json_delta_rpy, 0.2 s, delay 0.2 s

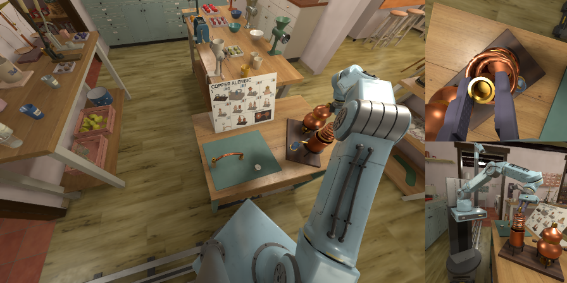R 683 128 1057, -1 -50 -86, -100 2 1, 23. Camera -11 234 1549, 37 38 -84, 72 -70 0

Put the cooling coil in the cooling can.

{"arm": {"position": {"x": -0.1, "y": 0.5, "z": -11.1}, "grip": 0.19}}
